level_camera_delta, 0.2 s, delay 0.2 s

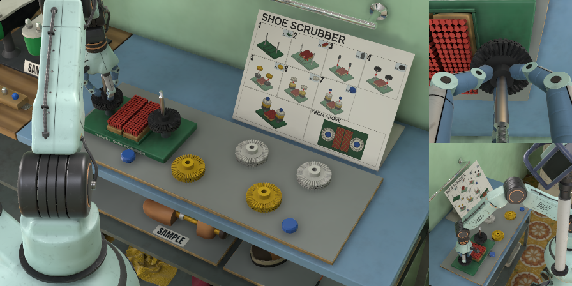R -329 1168 1483, 4 100 4, -48 -2 88, 23, tips 0 -19 146, 19 10 146, -16 9 147. Base. Camera 1274, -3 68 74, 100 4 0

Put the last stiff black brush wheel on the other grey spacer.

R500496500500500500502t500498500i502501500m498502500 B500500500
